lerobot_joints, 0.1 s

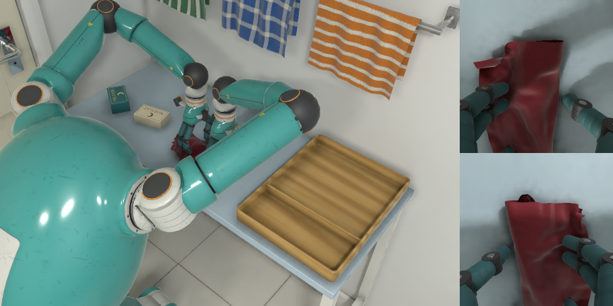R joints 139 54 -105 111 -72 67 79, 457 -68 22, -4 0 -100, -100 1 4, 66, tips 0 -42 145, 12 41 147, -12 41 147. L joints 139 49 -103 109 -73 68 81, 453 38 22, -3 0 -100, 100 -1 -3, 69, tips 0 43 145, 12 -42 147, -12 -42 147. Torso joints 310. Base. Camera -294 -730 966, 56 47 -68, 65 -76 1
{"right_j1.pos": 139.4, "right_j2.pos": 54.1, "right_j3.pos": -105.1, "right_j4.pos": 111.0, "right_j5.pos": -72.4, "right_j6.pos": 67.3, "right_j7.pos": 79.0, "right_grip.pos": 52, "right_thumb_x.pos": 0.0, "right_thumb_y.pos": -41.9, "right_thumb_z.pos": 145.5, "right_index_x.pos": 11.5, "right_index_y.pos": 40.7, "right_index_z.pos": 146.9, "right_middle_x.pos": -11.5, "right_middle_y.pos": 40.9, "right_middle_z.pos": 146.9, "left_j1.pos": 139.3, "left_j2.pos": 49.3, "left_j3.pos": -103.5, "left_j4.pos": 108.9, "left_j5.pos": -72.6, "left_j6.pos": 67.6, "left_j7.pos": 81.4, "left_grip.pos": 54, "left_thumb_x.pos": 0.0, "left_thumb_y.pos": 43.2, "left_thumb_z.pos": 145.4, "left_index_x.pos": 11.5, "left_index_y.pos": -42.5, "left_index_z.pos": 146.7, "left_middle_x.pos": -11.5, "left_middle_y.pos": -42.5, "left_middle_z.pos": 146.6, "t1.pos": 309.6, "forward.pos": 0.0, "left.pos": 0.0, "turn_left.pos": 0.0}

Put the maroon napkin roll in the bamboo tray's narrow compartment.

{"right_j1.pos": 139.2, "right_j2.pos": 54.1, "right_j3.pos": -105.2, "right_j4.pos": 111.1, "right_j5.pos": -72.7, "right_j6.pos": 67.1, "right_j7.pos": 79.1, "right_grip.pos": 52, "right_thumb_x.pos": 0.0, "right_thumb_y.pos": -41.7, "right_thumb_z.pos": 145.5, "right_index_x.pos": 11.5, "right_index_y.pos": 40.3, "right_index_z.pos": 146.9, "right_middle_x.pos": -11.5, "right_middle_y.pos": 41.3, "right_middle_z.pos": 146.9, "left_j1.pos": 139.1, "left_j2.pos": 49.3, "left_j3.pos": -103.6, "left_j4.pos": 109.0, "left_j5.pos": -72.8, "left_j6.pos": 67.3, "left_j7.pos": 81.5, "left_grip.pos": 55, "left_thumb_x.pos": 0.0, "left_thumb_y.pos": 43.2, "left_thumb_z.pos": 145.4, "left_index_x.pos": 11.5, "left_index_y.pos": -43.0, "left_index_z.pos": 146.7, "left_middle_x.pos": -11.5, "left_middle_y.pos": -43.0, "left_middle_z.pos": 146.6, "t1.pos": 309.6, "forward.pos": 0.2, "left.pos": 0.0, "turn_left.pos": 0.0}
